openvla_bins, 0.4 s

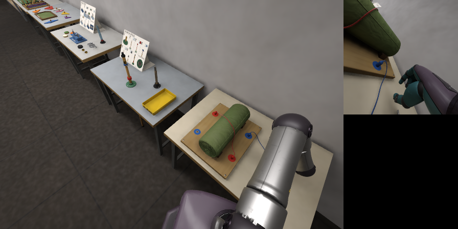R 615 174 891, 20 18 96, -16 -96 21, 16, tips 15 25 125, 15 69 125, 7 44 74, -10 40 66, -21 39 59. Base. Camera 895, 0 -62 -79

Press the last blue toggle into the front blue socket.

151 136 120 129 130 224 43 128 128 128 128 128 128 128 128 128 128 128 128 128 128 128 128 128 128
